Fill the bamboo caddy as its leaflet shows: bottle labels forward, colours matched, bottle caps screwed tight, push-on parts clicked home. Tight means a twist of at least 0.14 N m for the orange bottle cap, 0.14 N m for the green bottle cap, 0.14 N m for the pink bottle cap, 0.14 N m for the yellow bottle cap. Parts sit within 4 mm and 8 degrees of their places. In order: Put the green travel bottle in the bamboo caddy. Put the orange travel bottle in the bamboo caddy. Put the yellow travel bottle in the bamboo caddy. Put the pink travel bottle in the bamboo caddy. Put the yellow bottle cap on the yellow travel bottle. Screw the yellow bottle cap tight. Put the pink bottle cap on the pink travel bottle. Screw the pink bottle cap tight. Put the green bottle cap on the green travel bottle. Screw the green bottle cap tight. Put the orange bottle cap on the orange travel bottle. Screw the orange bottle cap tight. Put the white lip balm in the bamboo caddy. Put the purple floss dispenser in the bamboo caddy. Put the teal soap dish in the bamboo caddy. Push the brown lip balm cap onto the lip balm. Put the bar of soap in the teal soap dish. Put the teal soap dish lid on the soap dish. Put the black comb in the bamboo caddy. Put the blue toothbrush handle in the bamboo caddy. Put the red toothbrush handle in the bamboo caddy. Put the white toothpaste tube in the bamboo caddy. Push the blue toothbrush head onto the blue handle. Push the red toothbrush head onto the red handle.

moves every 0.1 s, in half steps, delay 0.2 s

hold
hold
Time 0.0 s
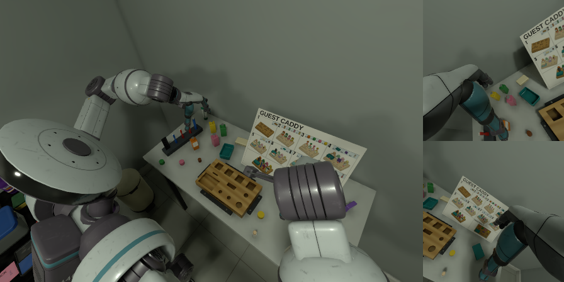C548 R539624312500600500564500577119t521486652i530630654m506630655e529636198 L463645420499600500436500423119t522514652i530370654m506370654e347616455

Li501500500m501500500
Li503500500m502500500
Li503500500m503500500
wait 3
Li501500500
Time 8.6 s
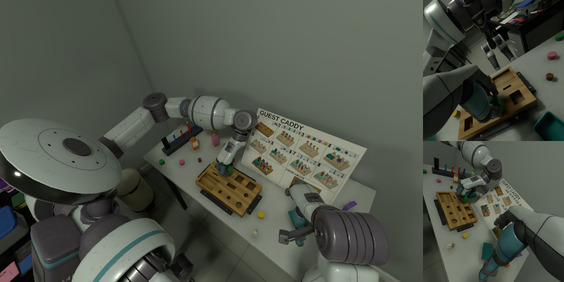C548 R541648306500600500510500600119t521486652i530630654m506630655e525674202 L493689378498600501564500577028t522469653i534420655m509419654e414638439

L500504500
hold
Lt501489498i499505499m499505498
L500502500t500498500i500501500m500501500
L500500500t500501500i500499500m500499500
hold
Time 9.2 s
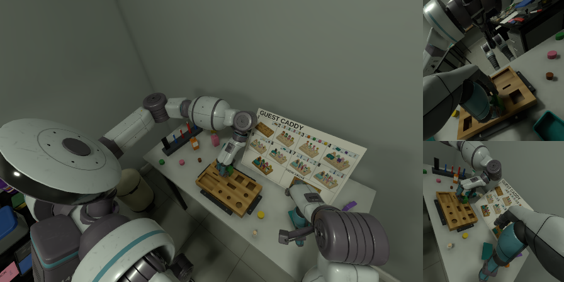C548 R541648306500600500510500600119t521486652i530630654m506630655e525674202 L492689378499600501564500577032t522471654i534419655m509418655e414638439

Li500499500m500499500
Lt500500499i500499500m500499500
L500496500t500504500i500495500m500496500
L500486500t500508500i500491500m500491500
L499470502t500509500i500489500m500489500
L494450506500496500500t500509500i500489500m500489500e488472507
L482442519500486500500t500505500e469468518
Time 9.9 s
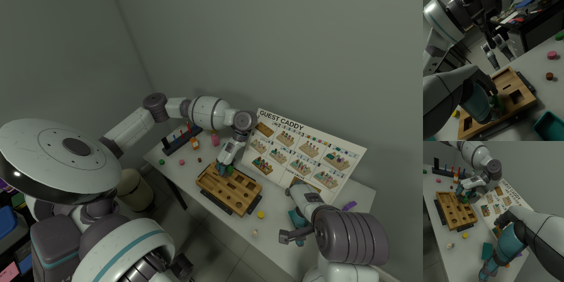C548 R541648306500600500510500600119t521486652i530630654m506630655e525674202 L493688378499600501564500577041t522474653i534413655m509414655e414637439

L461454544500472500500t500502500e432476537
L440472568500456500500e392488553
L424488589498444499500e355498562
L413496598498438499500e340500557
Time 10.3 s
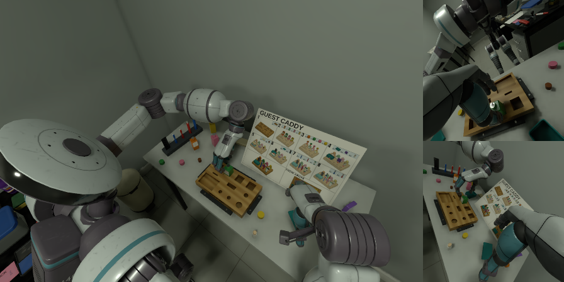C548 R541649306500600501510499600119t521486652i530630654m506630655e525674202 L487677383499600501553500585059t521482653i534403655m509403655e401631445

L411500602500436500500e329504547
L412502600500436500500t500499500e331506534
L413506598498436499500e333506521
L413508598498438499500e331504508
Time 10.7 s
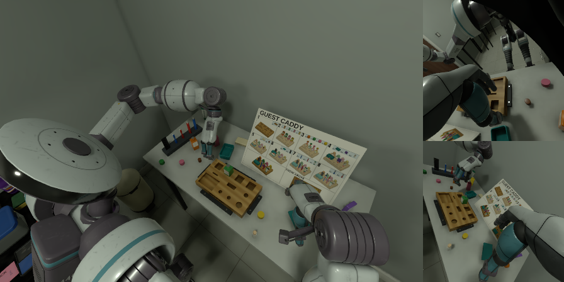C548 R541648306500600501510499600119t521486652i530630654m506630655e525674203 L470676403499600501511499599059t521482653i534402655m509403655e368632455

L416512593500440500500e344502497
L428514579500448500500e370506490
L450510558500462500500e408506490
L472506534500478500500e445504492
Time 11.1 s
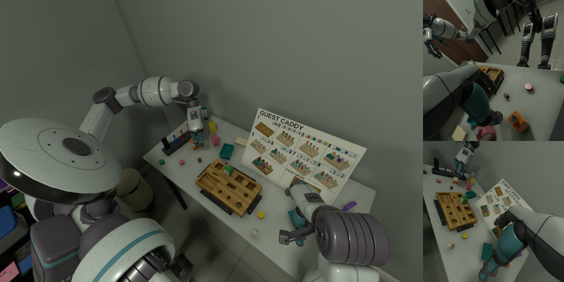C548 R541648306500600501510499600119t521486652i530630654m506630655e525674203 L453678422499600501468499595058t521481653i534402655m509403655e336633455

L490502515500490500500
hold
L500500500
hold
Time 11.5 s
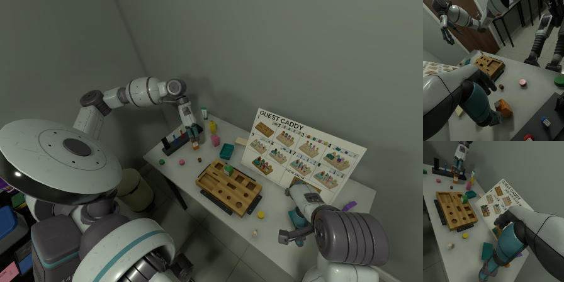C548 R541648306500600500510500600119t521486652i530630654m506630655e525674202 L447679429500600500454500589058t521481653i534402655m509403655e329633454

L500504500t500497500i500503500m500503500
L501514498t500495500i500506500m500505500
L501528498499502502500m500505500
L501544498t500496500i500506500m500505500
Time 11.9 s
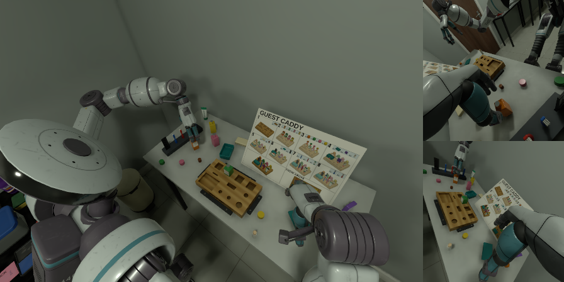C548 R541648306500600500510500600119t521486652i530630654m506630655e525674202 L447680429499600500454499589053t522479653i534405655m509405655e329634454

L500550500t500496500i500506500m500505500
L500544500i500506500m500505500e496512499
L500530500t500496500i500506500m500505500
L500514500t500496500i500506500m500505500
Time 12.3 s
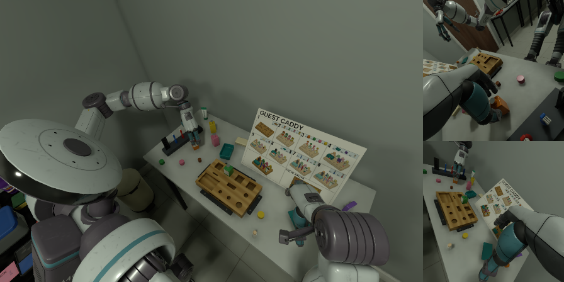C548 R541648306500600500510500600119t521486652i530630654m506630655e525674202 L447689428499600500455500589042t522474653i534413655m509412655e329637454

Lt500496500i500506500m500505500
Lt500496500i500507500m500505500
Lt499500500i500502500m500505500
Lm500502500
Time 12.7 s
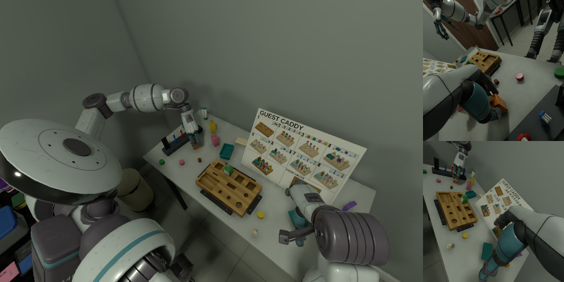C548 R541648306500600500510500600119t521486652i530630654m506630655e525674202 L447691428499600500455500589032t522471653i534419655m509417655e329638454

Lt500493499i499505499m500502499
Lt501485497i499508498m500504498
L501496498500502500500t502480496i498510497m499507497
L506484492500506500500
L516468479500516500500t502481496i498511497m499509497
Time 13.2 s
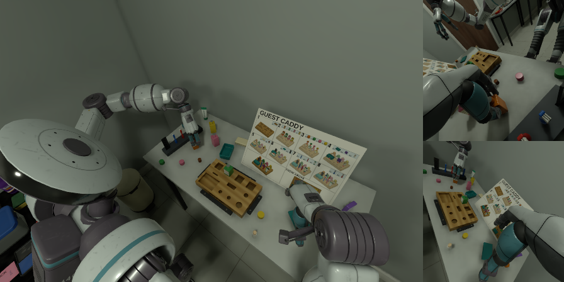C548 R541648306500600500510500600119t521486652i530630654m506630655e525674202 L447691428499600500455500589029t521470653i534421655m509419654e329638454

L533450457500534500500
L552440436500550500500m500508497e603476511
L566442419500564500500e637472507
L572456409502574501500e661480499
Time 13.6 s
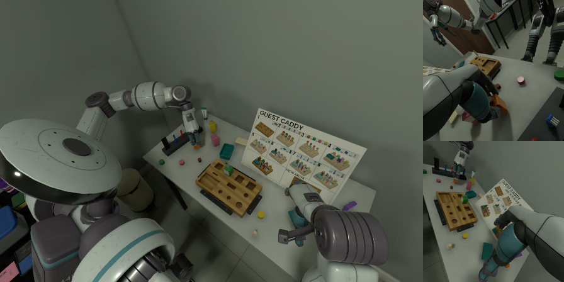C548 R541648306500600500510500600119t521486652i530630654m506630655e525673202 L452684423499600500471500596028t521470653i533421655m508420654e342635456

L580478402502580501500e677488486
L581500400501580503500e685496471
L578512401499580502500e675502460
L569520411499570502500e652508455
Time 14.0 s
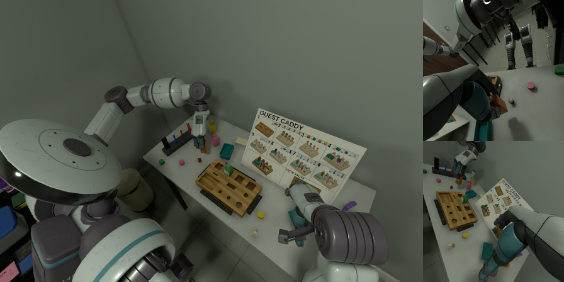C548 R541649306500600500510500600119t521486652i530630654m506630655e525673202 L465676407500600500516500599028t521470653i533421655m509420654e367632455

L550514435500552500500e610504460
L531508461501532498500
L511504483
hold
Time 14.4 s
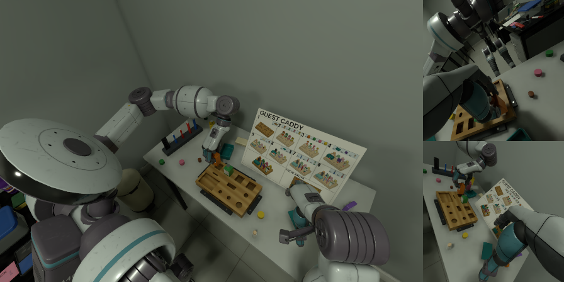C548 R542649306500600500510500600119t521486652i530630654m506630655e525673202 L479679389499600500560501580028t521470653i533421655m509420654e397633447

hold
hold
L503504499503496502500
L503510499505494503500
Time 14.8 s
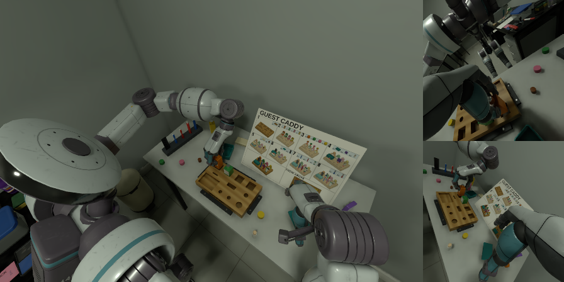C548 R541648306500600500510500600119t521486652i530630654m506630655e525674202 L480680387499600500565500576028t521470653i533421655m509420654e401634446

L503518499
L502524501502496501500
L499530502
L499530502
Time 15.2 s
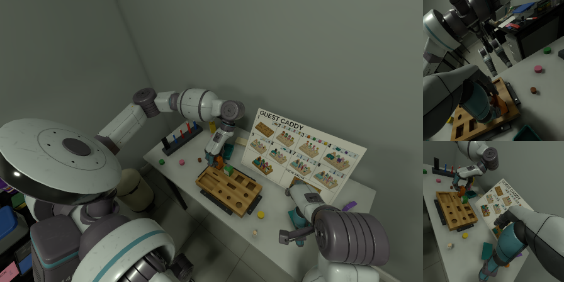C548 R541648306500600500510500600119t521486652i530630654m506630655e525674202 L481682387498600502563499578028t521470653i533421655m509420654e401635445

L500526500e496508502
L500518500
L500510500
hold
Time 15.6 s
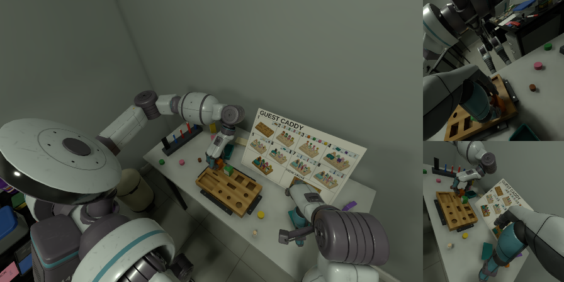C548 R541648306500600500510500600119t521486652i530630654m506630655e525674202 L481688387498600503562499578028t521470653i533421655m509420654e401637446

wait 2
L500500500t501490498i500505499m500504499
L500498500t500501500i500501500m500501500
Li500499500m500499500
hold
Lt500500499i500499500m500499500
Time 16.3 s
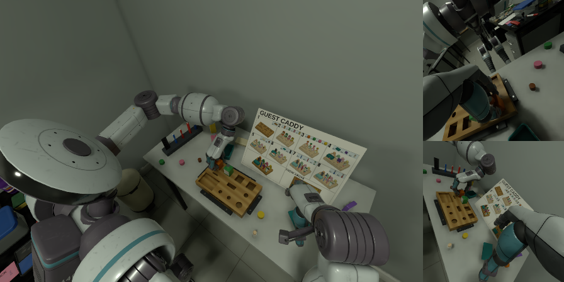C548 R541648306500600500510500600119t521486652i530630654m506630655e525674202 L481689387498600503562499578031t521472654i534421655m509420655e401637446

L500498500t500501500i500499500m500499500
L500486500t500504500i499495500m500494500
L500470500t500507500i500489499m500491500
L501450503500492500500t500508500i500487499m500489500e493472503
L498440511500480500500t500509500i500488500m500489500e477464509
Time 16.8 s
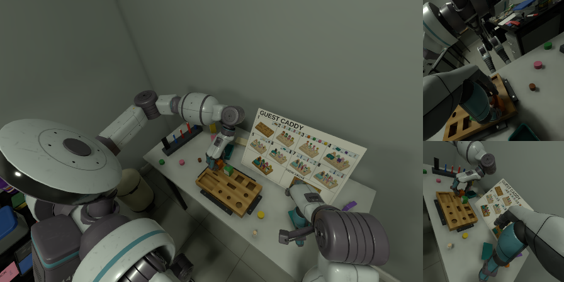C548 R541648306500600500510500600119t521486652i530630654m506630655e525674202 L481687387498600503562499578038t521474653i533417655m509415655e401636446

L497448529501456498500t501505500i500493500m500493500e448470521
L495464544501432498500t501501500e424482528
L493482558499412497500e395490536
L494486563501402496500e381488534
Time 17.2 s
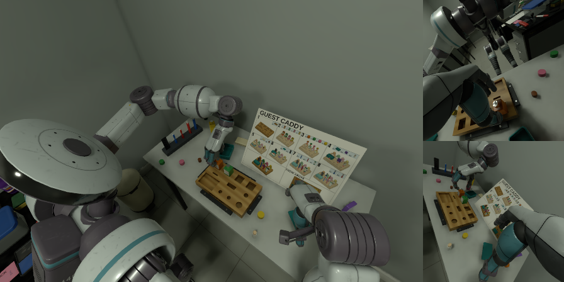C548 R541648306500600500510500600119t521486652i530630654m506630655e525674202 L481677390498600503549498587059t521483653i533403655m509403655e397631447

L493490565501398496500t500499500e375488530
L492490562501400496500e375484522
L491492564499400494500e377476515
L493492565499400494500e387470507
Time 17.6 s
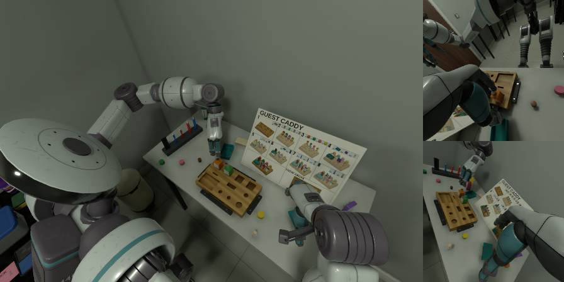C548 R541648306500600500510500600119t521486652i530630654m506630655e525674203 L479674402497600503486496599059t522482653i533403655m509403655e375628454

L492494562501400496500e394466501
L493498560501402496500e410460495
L493498558502408494500
L495498554502412494500
